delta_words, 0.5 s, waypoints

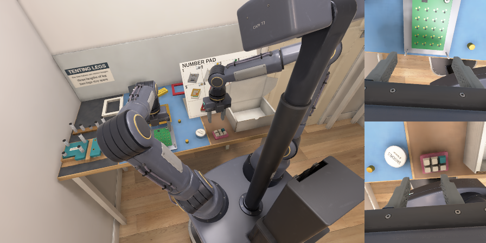R 97 616 610, 0 100 0, 98 0 19, 50. L -169 616 558, 0 100 0, 98 0 18, 92. Base. Camera 1590, -7 71 70, 100 10 0

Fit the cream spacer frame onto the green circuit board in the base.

R right 0 tipaway 0 L right 0 tipaway 0 B537542422
